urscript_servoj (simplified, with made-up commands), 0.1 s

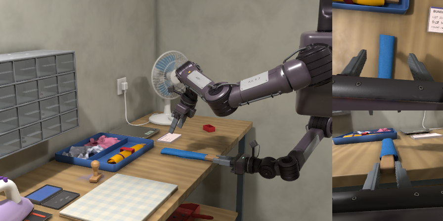R joints -6 6 -67 78 72 9 -163, 429 -13 833, 100 -6 0, -6 -100 0, 27. L joints 65 4 -58 64 -82 -54 -52, 616 -25 944, 42 -2 -91, -4 -100 0, 77. Torso joints 758. Base. Camera 23 1420 1405, 39 -89 -24, -92 -40 -1
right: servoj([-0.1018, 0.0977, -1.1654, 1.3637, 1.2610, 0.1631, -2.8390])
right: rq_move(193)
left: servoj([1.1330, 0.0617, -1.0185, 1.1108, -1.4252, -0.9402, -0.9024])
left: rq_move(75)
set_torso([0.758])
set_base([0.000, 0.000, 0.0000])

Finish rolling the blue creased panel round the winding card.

right: servoj([-0.0905, 0.0949, -1.1586, 1.3561, 1.2523, 0.1579, -2.8359])
right: rq_move(208)
set_base([0.000, 0.000, 0.0001])
